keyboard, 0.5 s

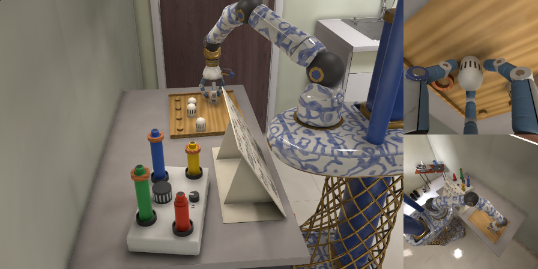R 30 708 1533, 0 100 0, -81 0 -58, 48, tips 0 -33 147, 28 16 147, -28 16 147. Base. Camera 1552, -2 51 86, 100 3 0

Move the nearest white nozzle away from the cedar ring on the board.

> x27 thumb 0 7 0 index -6 -4 0 middle 5 -3 0
